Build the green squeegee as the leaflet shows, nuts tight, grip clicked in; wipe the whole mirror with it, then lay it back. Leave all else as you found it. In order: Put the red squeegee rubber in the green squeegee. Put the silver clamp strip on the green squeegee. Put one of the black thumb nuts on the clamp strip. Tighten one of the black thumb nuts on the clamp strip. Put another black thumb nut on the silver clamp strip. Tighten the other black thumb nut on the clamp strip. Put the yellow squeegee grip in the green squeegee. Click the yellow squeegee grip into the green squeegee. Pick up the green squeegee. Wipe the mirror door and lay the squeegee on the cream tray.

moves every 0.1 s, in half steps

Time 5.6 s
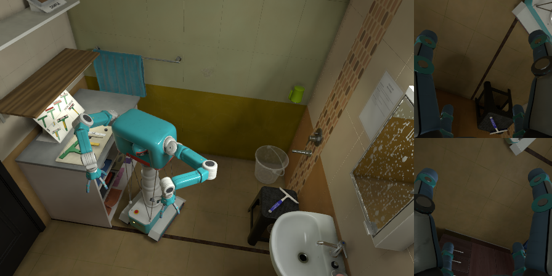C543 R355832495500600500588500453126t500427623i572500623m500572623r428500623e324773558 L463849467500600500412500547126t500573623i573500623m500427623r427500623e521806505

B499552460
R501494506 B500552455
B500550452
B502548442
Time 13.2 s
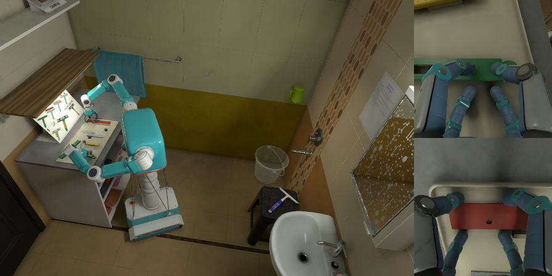C543 R271883698500600500563500422064t500462623i539500623m500539623r461500623e332794718 L299880592518582554586460532032t500523623i523500623m500478623r477500623e346843514

hold
Rm500500501
Ri500500501
R502506497
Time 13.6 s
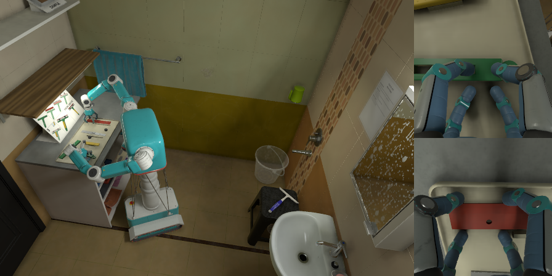C543 R271883698500600500563500423064t500462623i539500623m500539623r461500623e332794718 L299880592518582554586460532032t500523623i523500623m500478623r477500623e346843514

R502504497t500504501i496500501m500496501r504500501
Rt500510500i489500500m500489500r511500500
R502504497t500503499i494500499m500494499r505500499
Rt500503499i493500499m500492499r506500499
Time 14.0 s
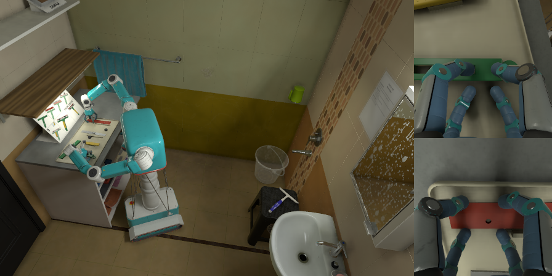C543 R271883698500600500563500422054t500467623i533500623m500534623r468500623e332794718 L299880592518582554586460532032t500523623i523500623m500478623r477500623e346843514

Rt500503500i495500499m500493499r505500499
hold
Rt500502500
Rt500502499i495500499m500495499
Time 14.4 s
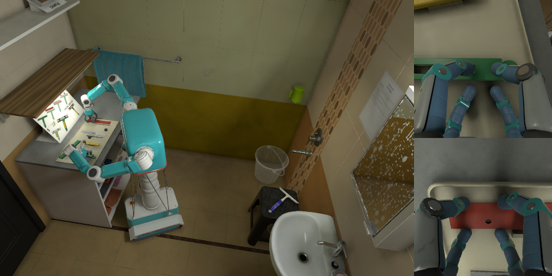C543 R271883698500600500563500422048t500470623i532500623m500532623r469500623e332794718 L299880592518582554586460532032t500523623i523500623m500478623r477500623e346843514

hold
hold
R501502496 L503502502500498500500
R501500498 L506502509500494500500
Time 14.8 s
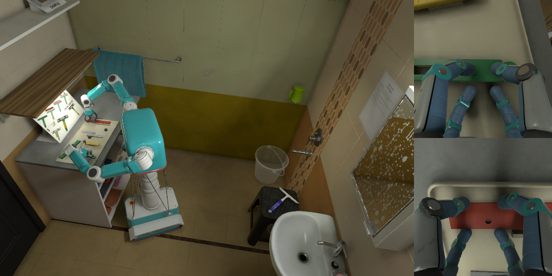C543 R271883698500600500563500422048t500470622i532500623m500531623r469500623e332794718 L299880592518582554586460533032t500523623i523500623m500478623r477500623e346843514

R502500504 L506502512501494498500
R503500510t500501500i496500500m500497500 L506502512501494498500
Ri499500500m500499500r501500500 L506502512500494500500
R503500500t500499500i501500500m500501500r499500500 L506502512500492500500
